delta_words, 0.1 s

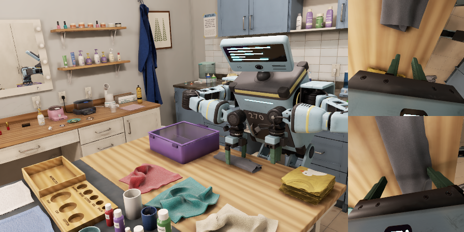R 266 590 1242, -3 100 -2, 78 4 62, 108. L 421 557 1132, -1 100 0, 77 1 64, 32. Base. Camera 619, -2 27 96, 100 7 0

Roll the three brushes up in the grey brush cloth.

R right 1 down 7 tipaway 0 L right 0 B500500500
